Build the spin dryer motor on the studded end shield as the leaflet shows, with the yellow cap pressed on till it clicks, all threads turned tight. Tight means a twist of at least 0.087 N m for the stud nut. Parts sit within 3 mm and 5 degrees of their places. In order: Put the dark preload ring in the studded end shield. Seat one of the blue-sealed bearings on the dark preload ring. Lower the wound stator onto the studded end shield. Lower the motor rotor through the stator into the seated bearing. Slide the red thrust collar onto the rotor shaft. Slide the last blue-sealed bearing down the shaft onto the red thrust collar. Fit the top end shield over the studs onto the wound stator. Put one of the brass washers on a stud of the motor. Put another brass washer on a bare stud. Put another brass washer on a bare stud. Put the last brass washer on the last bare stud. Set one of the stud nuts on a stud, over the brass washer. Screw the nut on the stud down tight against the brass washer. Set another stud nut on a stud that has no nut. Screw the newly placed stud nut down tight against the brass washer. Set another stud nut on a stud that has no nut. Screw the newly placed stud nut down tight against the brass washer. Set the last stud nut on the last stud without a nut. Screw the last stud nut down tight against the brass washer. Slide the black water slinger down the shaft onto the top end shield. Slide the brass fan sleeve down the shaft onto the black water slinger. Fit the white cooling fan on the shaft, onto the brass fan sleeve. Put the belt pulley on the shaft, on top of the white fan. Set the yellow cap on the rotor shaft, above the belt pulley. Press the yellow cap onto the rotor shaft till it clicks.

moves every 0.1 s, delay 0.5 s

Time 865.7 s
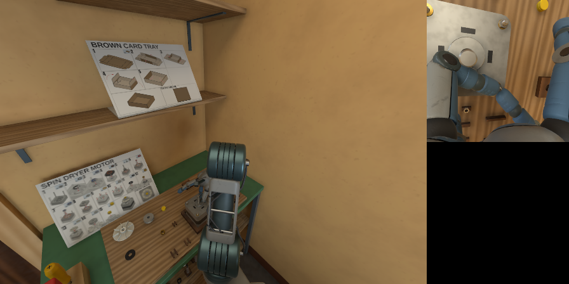C530 R480658386460591497490499600001t500490628i603500653m500510628r389500649e507560330

R499499499500474500500t500495500m500506500
R499499499500459499500
R500499499500447499500i508500496r496500497
R500500498499442499500i511500493r492500494
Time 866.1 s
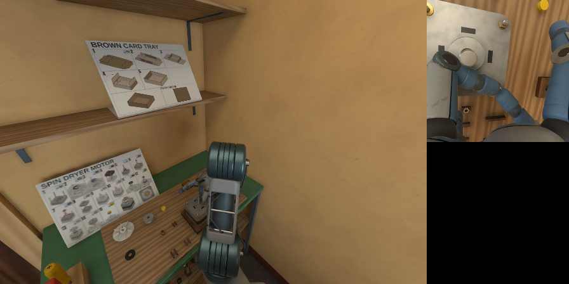C530 R480658386460591497490499599001t500489628i599500655m500510628r394500652e507560330

R501500498499442499500i513500492r491500493
R501500498500443500500i513500491m500500499r491500493
R501500499500445500500
R501500500500450499500i508500493r495500495
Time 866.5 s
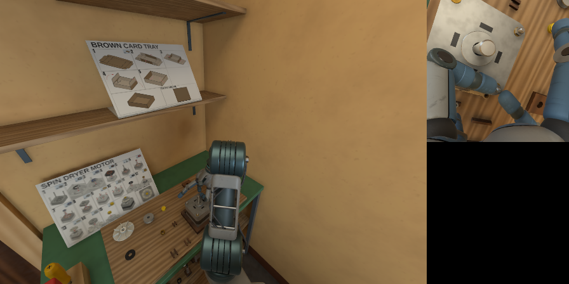C530 R480657386463592485462499592010t500485628i602500653m500514628r390500649e508563338

R501499501500453498500i505500495e483499494
R501500501501455499500e481501491
R499500501501456499500
R500501502502458498500e484506492
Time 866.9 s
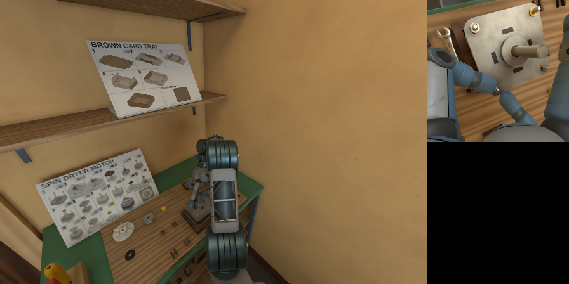C530 R481657384491592461402499520013t500484628i615500645m500516628r381500643e504568348

R501501501501471498500
R499501499501488498500
Ri500500501
hold
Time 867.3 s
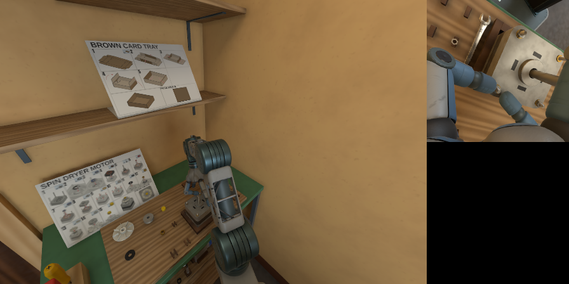C530 R483657385516591463410499457012t500484628i622500639m500516627r377500639e497569347

Ri501500500
hold
R501500500t500505500m500495500
hold
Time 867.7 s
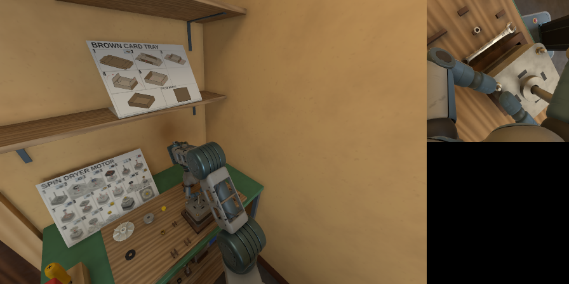C530 R483657386533591476442499419012t500484628i624500638m500516627r376500638e493570346

Rt500505500m500495500
Rt500505500m500495500
R500500500500507500500m500495500
R500500500500523500500t500502498i499500501m500497498
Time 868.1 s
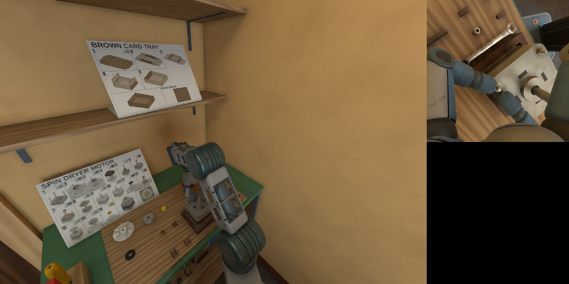C530 R483658386533591477442500419012t500484628i624500638m500516627r376500638e492570345

R500501500500537500500t500508491i497500503m500489488r502500502
R500501500500543501500t500512485i494500505m500482478r505500505
R500500499500544501500t500514483i493500506m500480474r507500506e517496507
R500500500500545501500t500514484i493500506r507500506e519499506
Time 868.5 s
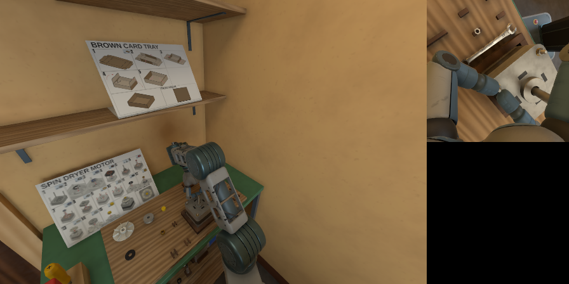C530 R483658386533591477442500419003t500489628i625500638m500511628r376500638e492570345

R501499500500547501500t500515484i493500505m500479475r507500506
R500499500500550501500i493500505m500479474r507500505
R500499499500539502500i493500505r506500504
R500499499500518502500i493500505r505500503
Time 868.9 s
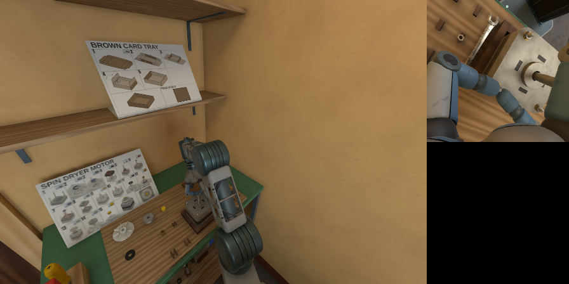C530 R482658385520591465411501454001t500490628i622500640m500510628r378500640e496569348

R500499499499505501500i493500505r506500504
Ri494500504r507500504
Ri498500501r507500504
hold
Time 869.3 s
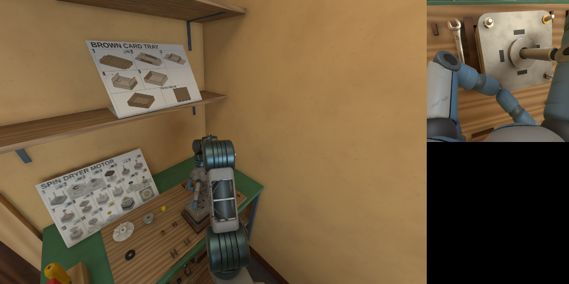C530 R482658385496592461401501513001t500490628i615500646m500510628r385500646e503569349

Rr504500502
Ri498500501m500479473r504500502
hold
hold
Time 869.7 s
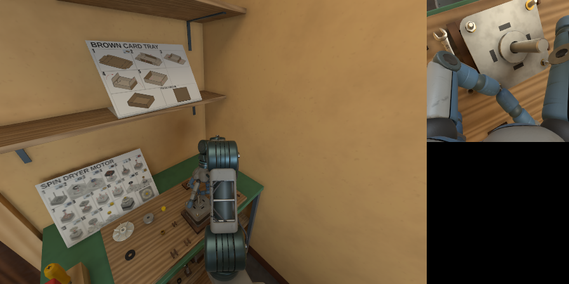C530 R481658385485591463408500538001t500490628i606500652m500510628r393500651e505569348

R500499499500509500500i497500501r503500501
R500499500500524500500
R500499500501534500500
R500499500501537500500i496500502
R500499500500537500500
